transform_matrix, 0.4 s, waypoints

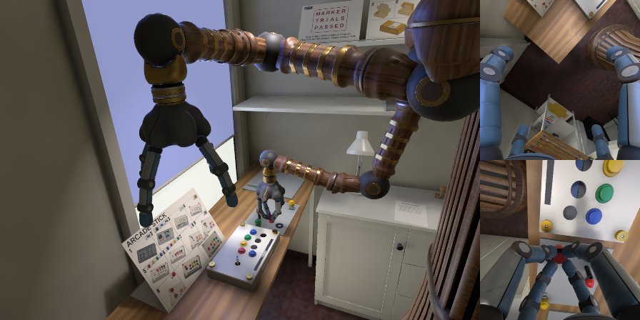R 604 -142 966, 0 0 -100, 81 -58 0, 20, tips 0 -21 178, 19 -1 178, 0 19 178, -20 0 177. L 526 487 1450, 0 0 -100, 0 -100 0, 195, tips 0 110 179, 110 0 179, 0 -110 179, -110 0 179. Base. Camera 173 873 1722, 45 -80 -39, -88 -46 -7
right matrix: 0.580 0.814 0.002 0.604 0.814 -0.580 -0.002 -0.142 0.000 0.003 -1.000 0.966; gripper: 0.020; thumb: 0.000 -0.021 0.178; index: 0.019 -0.001 0.178; middle: 0.000 0.019 0.178; ring: -0.020 0.000 0.177
left matrix: 1.000 -0.001 -0.002 0.526 -0.001 -1.000 0.001 0.487 -0.002 -0.001 -1.000 1.450; gripper: 0.195; thumb: 0.000 0.110 0.179; index: 0.110 0.000 0.179; middle: 0.000 -0.110 0.179; ring: -0.110 0.000 0.179
base: 0.000 0.000 0.000

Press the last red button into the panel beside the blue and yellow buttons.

right matrix: 0.568 0.823 -0.001 0.615 0.823 -0.568 0.003 -0.025 0.002 -0.002 -1.000 0.966; gripper: 0.005; thumb: 0.000 -0.015 0.175; index: 0.011 -0.001 0.174; middle: 0.001 0.010 0.173; ring: -0.013 0.000 0.174
left matrix: 1.000 -0.001 -0.001 0.526 -0.001 -1.000 0.001 0.487 -0.001 -0.001 -1.000 1.449
